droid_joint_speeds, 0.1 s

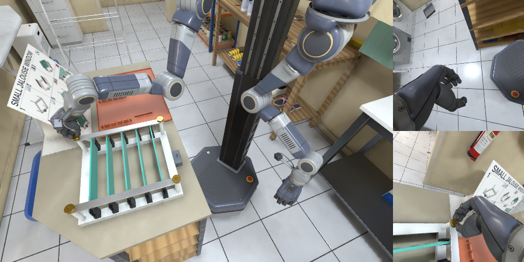R joints -3 39 16 71 -38 -82 46, 594 -351 989, 2 -2 -100, 48 -88 2, 4, tips 6 37 123, 24 56 124, 6 57 123, -9 40 59, -21 40 54. L joints 87 -20 -9 85 10 -63 -82, 149 350 705, -42 0 -91, -91 0 42, 38, tips 15 -20 124, 21 -73 125, 4 -74 125, -12 -74 122, -28 -76 110. Torso joints 703. Base. Camera 678 265 1547, -51 -39 -77, -62 79 1

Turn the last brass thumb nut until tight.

[0.00, 0.06, -0.01, 0.13, 0.00, -0.15, -0.10, 0.91, 0.000, -0.050, 0.010, 0.001, 0.050, 0.011, 0.001, 0.051, 0.000, 0.001, -0.001, 0.018, -0.004, 0.000, 0.012, 0.00, 0.00, 0.01, 0.00, 0.01, 0.00, -0.02, 0.60, 0.000, 0.000, 0.000, 0.000, 0.000, 0.000, 0.000, 0.000, 0.000, 0.000, 0.000, 0.000, 0.000, 0.000, 0.000, 0.000, 0.000, 0.000, 0.00]
